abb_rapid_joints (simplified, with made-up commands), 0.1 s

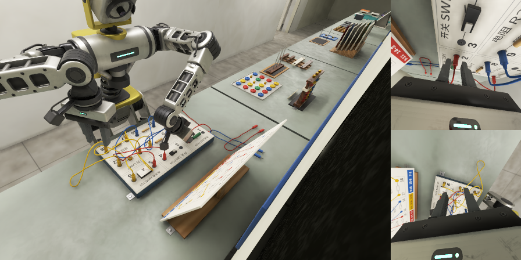R joints 116 66 -96 122 -71 100 117, 346 -259 1045, 0 -1 -100, -87 -50 0, 38. L joints 105 -5 -126 88 -76 90 -7, 394 65 872, 1 57 -82, -100 2 0, 25. Torso joints 385. Base. Camera 779 -411 1470, -44 60 -67, 74 66 11
T_ROB_R: MoveAbsJ [116.4,65.7,-96.0,121.9,-71.3,99.9,117.4], v10, fine, tool0;
T_ROB_R: g_MoveTo 37.7;
T_ROB_L: MoveAbsJ [104.8,-4.7,-125.7,88.1,-75.9,89.6,-7.5], v10, fine, tool0;
T_ROB_L: g_MoveTo 24.7;
Set_torso [385.4];
Set_base [0.0,0.0,0.0];

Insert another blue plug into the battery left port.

T_ROB_R: MoveAbsJ [116.4,65.6,-96.0,121.9,-71.3,99.9,117.6], v10, fine, tool0;
T_ROB_L: MoveAbsJ [108.6,-0.6,-121.5,90.4,-74.2,89.0,-8.7], v200, fine, tool0;
Set_base [0.0,0.1,0.0];
